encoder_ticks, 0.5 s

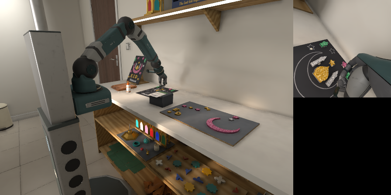R joints -8 46 90 6 -5, 710 103 48, 2 -5 -100, 98 20 1, 3, tips 18 33 106, 19 57 108, 7 45 65. Torso joints 615. Base. Camera -206 -765 379, 61 72 -32, 76 -65 -2
1958,2575,3071,2120,1993,3,18,33,106,19,57,108,7,45,65,615,0,0,2048

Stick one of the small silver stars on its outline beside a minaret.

1847,2672,2906,2191,2016,1,17,34,105,19,53,106,7,45,66,615,0,0,2048
